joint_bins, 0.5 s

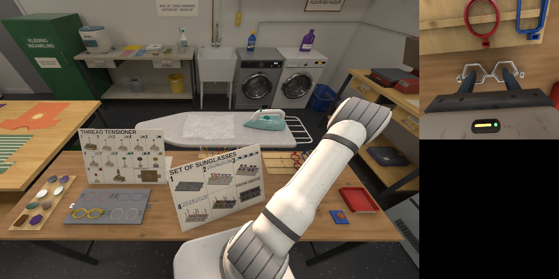R joints 61 52 99 1 30 133, 328 -482 863, 0 1 -100, -25 -97 -1, 59. Torso joints 601. Base. Head -14 44. Camera 3 130 1636, 69 -17 -70, -24 -97 0

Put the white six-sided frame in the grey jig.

128 128 128 128 128 127 3 128 128 128 128 128 128
